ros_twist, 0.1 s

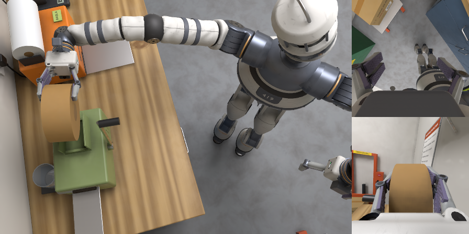R 507 -514 1252, 76 58 28, 57 -81 13, 70. L 330 220 1144, 0 0 -100, 0 -100 0, 120. Camera 613 -91 1990, -27 -15 -95, -50 87 0

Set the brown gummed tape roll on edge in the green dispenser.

right_twist: {linear: {x: 0.050, y: 0.019, z: -0.047}, angular: {x: 0.04, y: -0.12, z: 0.06}}
right_gripper: {position: 0.060}
left_twist: {linear: {x: 0.000, y: 0.000, z: 0.000}, angular: {x: 0.00, y: 0.00, z: 0.00}}
left_gripper: {position: 0.120}
